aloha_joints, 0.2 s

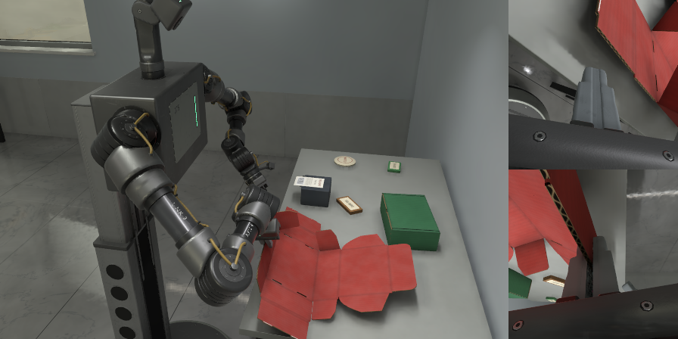R joints 49 27 -74 125 -71 -40 73, 368 -30 122, 16 50 -85, -98 0 -18, 3. L joints 18 63 -91 133 32 -45 -84, 338 252 75, 62 -31 -72, 30 -75 59, 0. Torso joints 843. Base. Camera 566 -1096 935, -19 87 -46, 98 21 -2
[0.319, 1.104, -1.586, 2.318, 0.567, -0.790, -1.461, 0.00, 0.862, 0.464, -1.295, 2.179, -1.238, -0.693, 1.275, 0.02, 0.843, 0.000, 0.000, 0.000]

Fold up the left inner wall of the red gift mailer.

[0.370, 1.036, -1.583, 2.211, 0.487, -0.779, -1.374, 0.00, 0.865, 0.470, -1.295, 2.193, -1.231, -0.698, 1.276, 0.00, 0.842, 0.000, 0.000, 0.000]
